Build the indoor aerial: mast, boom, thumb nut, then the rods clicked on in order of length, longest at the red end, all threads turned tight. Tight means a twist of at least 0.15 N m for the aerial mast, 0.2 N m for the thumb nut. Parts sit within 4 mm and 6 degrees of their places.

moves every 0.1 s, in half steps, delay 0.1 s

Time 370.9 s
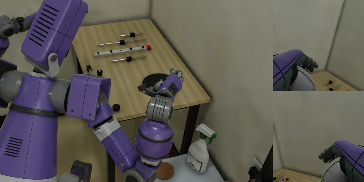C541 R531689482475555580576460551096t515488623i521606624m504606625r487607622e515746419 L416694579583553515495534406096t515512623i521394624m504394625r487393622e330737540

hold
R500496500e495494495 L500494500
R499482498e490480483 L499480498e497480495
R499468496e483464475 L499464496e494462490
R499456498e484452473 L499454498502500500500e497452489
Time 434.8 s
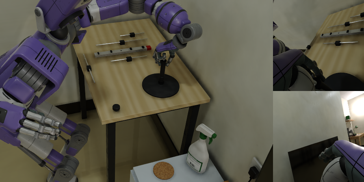C541 R449662400578555530556460427096t515488623i521606624m504606625r487607622e372715417 L541719553500600500593500464016t516470624i525439625m505438625r489457555e508660585

L500500502500396500500t500504500i499495500m500495500r500501502
Re500500500 L500500502500392500500t500504500i499495500m501497500r500501505e471504559
L500500500498390500500t500502500m501498500
Re500500500 L500500500498394500500m501499500r501501505e450498576
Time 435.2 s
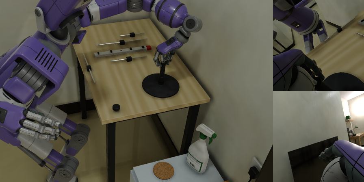C541 R450662400578555530556460427096t515488623i521606624m504606625r487607622e372715417 L541719553500600501593499536024t515473624i524434625m505434625r489457558e504662594

L500500502498390500500r501501505
L500500502498392500500t500500501e431496578
L500498500498394500500r500501503
L498500500500392500500r500501502
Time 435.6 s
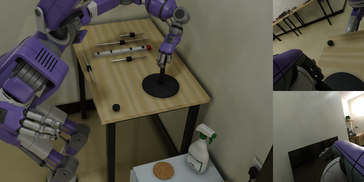C541 R450662400578555530556460427096t515488623i521606624m504606625r487607622e372715417 L541719553500600501530499596026t515474624i524433625m506433625r490459564e488661614

L498500500499400498500
L498500500499408498500
L498500500498412500500e458512529
L499500498498414500500e470520521
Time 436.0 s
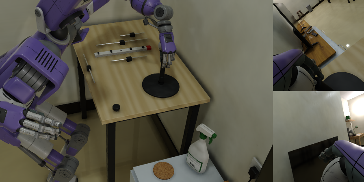C541 R449662400578555530556460427096t515488623i521606624m504606625r487607622e372715417 L541719553500600501458499591026t515474625i524433625m506433625r490460566e476663624

L500500500500416500500e484526515
L500500500500416500500
Re500502500 L502500500500414500500e514516495
L502498499500408498500
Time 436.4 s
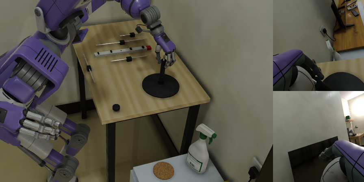C541 R450662400578555530556460427096t515488623i521606624m504606625r487607622e372715417 L540720553499600501416499555026t515474625i524433625m506433625r490460566e474666625

L502500500500398500500
L502498500500392498500
L502500500500392500500e580482433
Re500500500 L502500499500390500500e579472421
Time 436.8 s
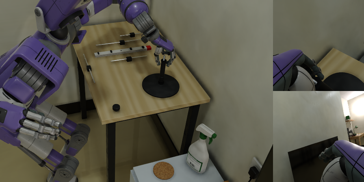C541 R449662400578555530556460427096t515488623i521606624m504606625r487607622e372714417 L541719553500600500403500475026t515474625i524433625m506433625r490460566e488665615

L500502500502390500500
Re500502500 L500500500502392500500e563464412
L500500500501392502500e549442411
L500498502502416500500e531454431
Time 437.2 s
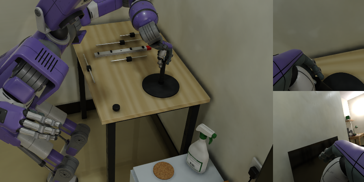C541 R450662400578555530556460427096t515488623i521606624m504606625r487607622e372715417 L541720553501600499444499417026t515474625i524433625m506433625r490460566e499660602

L500498500502456500500
hold
hold
hold
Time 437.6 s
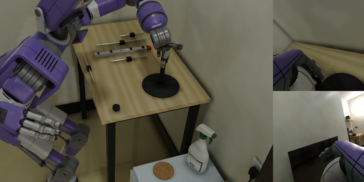C541 R449662400578555530556460427096t515488623i521606624m504606625r487607622e372715417 L541719553500600500479500402026t515474625i524433625m506433625r490460566e503655593

L500500500
hold
L500502500
hold
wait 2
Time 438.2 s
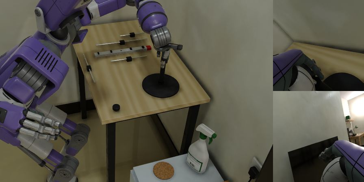C541 R450662400578555530556460427096t515488623i521606624m504606625r487607622e372715417 L541720553500600500479500402026t515474625i524433625m506433625r490460566e503655593

Lt500494500i500505500m500505500
hold
Lt500494500i500506500
Lt500499500i500506500m500505500
L500500502500502500500i499506500m501500500
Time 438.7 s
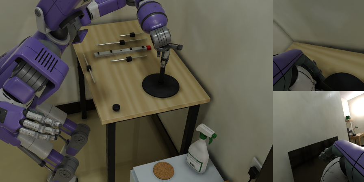C541 R449662400578555530556460427096t515488623i521606624m504606625r487607622e372715417 L541719553500600500479500402017t515469625i524438626m506437626r490460566e503655593

L500500502500510500500t501485495i498506498m500506497r500500499
L500502500500548500500t503470488i497511495m500511494r500500497
L500502500500588500500t503468486i498513494m499512494e464494555
L500500502500606500500t502470488r500500497
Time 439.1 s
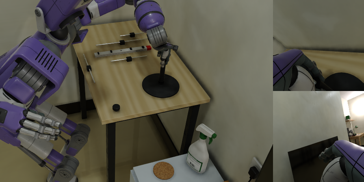C541 R449662400578555530556460427096t515488623i521606624m504606625r487607622e372715417 L541720553500600500447500415013t516467624i524440625m506439624r490460563e499654599

L502500500500610500500t503468486i498515494m499513494r500500497
L502500500500608500500t503465483i497516493m500515493
L501500502500610500500t503463482i496516493m500516492r500500497
L501500502500608500500
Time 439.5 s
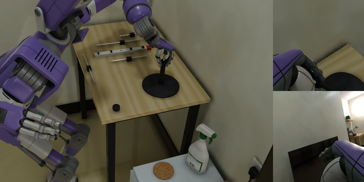C541 R449662400578555530556460427096t515488623i521606624m504606625r487607622e372715417 L540720553499600501402499481012t516467624i525441625m507439625r490460560e485659617

L502500500498604500500r500499497
L502500500498598500500
L501500502498590500500
L502500500498586501500r500499498
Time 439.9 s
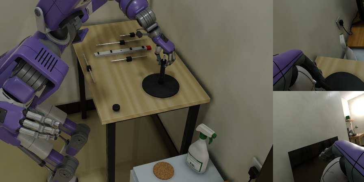C541 R449662400578555530556460427096t515488623i521606624m504606625r487607622e372715417 L540720553500600501414499551013t516467624i524440625m507438625r490459557e474665625

L502500500498584501500
L502498500498586500500
Re500500500 L502498500500592500500e533514481
L502500499500598500500
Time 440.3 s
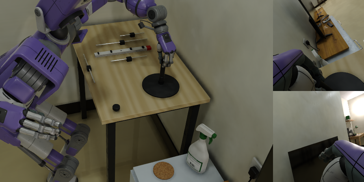C541 R449662400578555530556460427096t515488623i521606624m504606625r487607622e372715417 L541720553500600501462499592013t516467624i524440625m507438625r490458556e477667623

L502500499500606500500
L502498499500608502500
L502498499501610502500e577502430
L500498498502610500500
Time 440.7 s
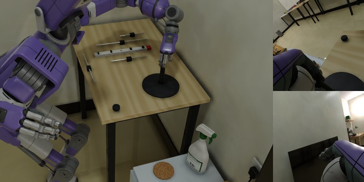C541 R449662400578555530556460427096t515488623i521606624m504606625r487607622e372715417 L541720554500600500530500595013t516466624i524440625m507438625r490458556e488669616

L500498498502610500500e570490416
L500498498501612502500
L499498498502610500500e550488422
L499498498502612500500e538472427
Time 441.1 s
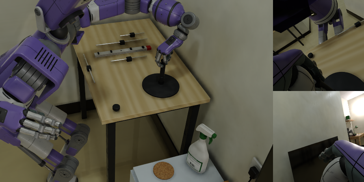C541 R450662400578555530556460427096t515488623i521606624m504606625r487607622e372714417 L541720553500600499590500543013t516467624i524440625m507438625r490458556e502668599

L499498498504610501500e529456433
L499498498504610501500e517460449
L498498500502584500500
L498498500502542500500
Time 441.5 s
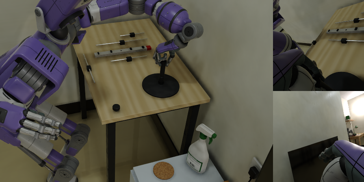C541 R450662400578555530556460427096t515488623i521606624m504606625r487607622e372715417 L541720553500600499594500466013t516467624i524440625m507438625r490458556e508662586

hold
hold
Lt502466484i497516494r500499500
L498498500502498499500t500483494i499508498m499508497
L498498500502496499500t500501500i500499500m500500501r500501500
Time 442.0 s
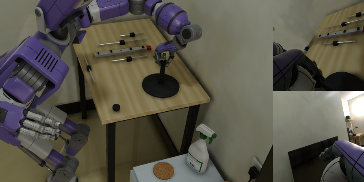C541 R450662400578555530556460427096t515488623i521606624m504606625r487607622e372715417 L541720553500600499590500457013t516467624i524440625m507438625r490457556e508661585

L498498500502492500500m500499500r500501500e500494498
L498500500502480500500t500501500i499498500m500498500e500496500
L500500500502446500500t500501500i500498500m500497500
L500500502500410500500t500502500i500497500m500497500e490512531
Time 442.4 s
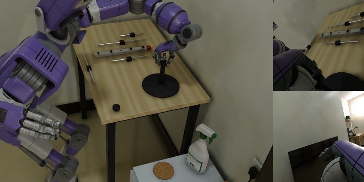C541 R450662400578555530556460427096t515488623i521606624m504606625r487607622e372715417 L541720553500600500593500464018t516470625i524438625m507437625r490458556e508660585

L500500502500394500500t500505500i500495500m500497500r500501504
L500500502500390500500t499504499r500501505e471504561
L500500500500390500500t499502499i500499500r500501505
Re500502500 L500498500499392498500t499500500r500501506e450498578
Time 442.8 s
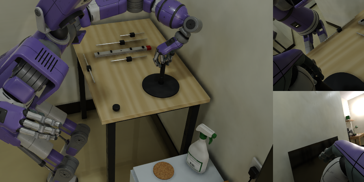C541 R450662400578555530556460427096t515488623i521606624m504606625r487607622e372715417 L541720553500600501589500545026t516474624i524432625m507433625r490459560e502662598

L500498502499392498500r500501505
L500498502498392500500t500499500r500500504e431496578
L500500502498392500500
L500500500498394500500
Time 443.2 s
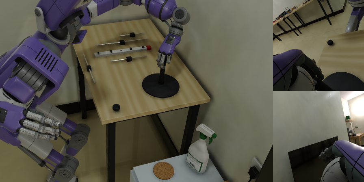C541 R449662400578555530556460427096t515488623i521606624m504606625r487607622e372715417 L541720553500600501530499595025t515473624i524434625m507433625r490460565e488662614

L498500500498396500500
L498500500500402498500
L499498498500410498500
L499498498498416500500e468516523
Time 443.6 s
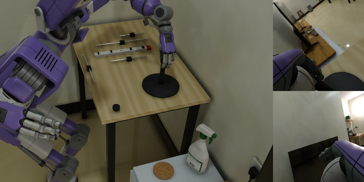C541 R449662400578555530556460427096t515488623i521606624m504606625r487607622e372715417 L541720553500600501456499590025t515473624i524434625m507433625r490460566e476662624

L498500500498420500500e485528513
L500502500500416500500
L502500500500410500500e516506494
L502498499500404498500
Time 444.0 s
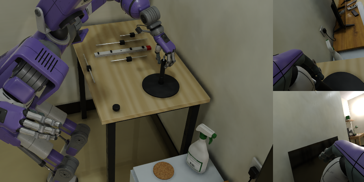C541 R450662400578555530556460427096t515488623i521606624m504606625r487607622e372715417 L540720553499600501416499555025t515473624i524434625m507433625r490460566e474666625

L502500500500396498500
L502500500500394500500
L502500499500388500500e581472429
L502500499500390500500
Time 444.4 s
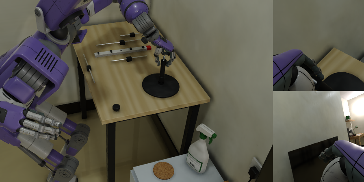C541 R449662400578555530556460427096t515488623i521606624m504606625r487607622e372715417 L541720553500600500401500483025t515473624i524434625m507433625r490460566e484664618

L502500500502390500500
Re500502500 L500502500501392502500e562474414
L498502500501394502500e547442411
L498498500502418500500e530448429
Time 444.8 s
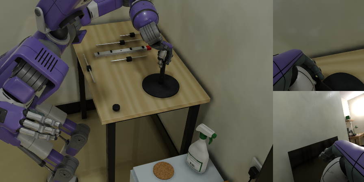C541 R450662400578555530556460427096t515488623i521606624m504606625r487607622e372715417 L541720553500600499454499411025t515473624i524434625m507433625r490460566e501656596

L500496500502462500500
hold
hold
hold
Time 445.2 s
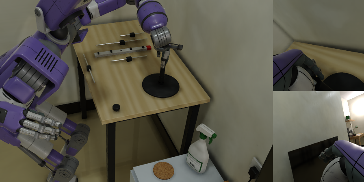C541 R450662400578555530556460427096t515488623i521606624m504606625r487607622e372715417 L541720553500600500479500402025t515473624i524434625m507433625r490460566e503653592

Lt500496500i500505500m500505500
hold
L500502502t500496500i500505500m500505500
L500502500500502500500t500501500i500505500m500505500
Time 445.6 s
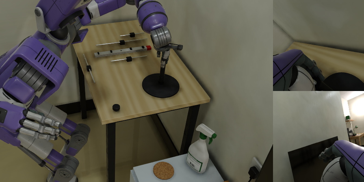C541 R450662400578555530556460427096t515488623i521606624m504606625r487607622e372715417 L541720553500600500479500402018t515470624i524438625m507437625r490460566e503653592

L500500500i500505500m499500500
L500500500500510500500t500494499i499503499m499503499
L500502500500546500500t502478493i498509496m499509495r500500498
L500502500500584500500t503472490i497512495m500513494r500500497e467496552
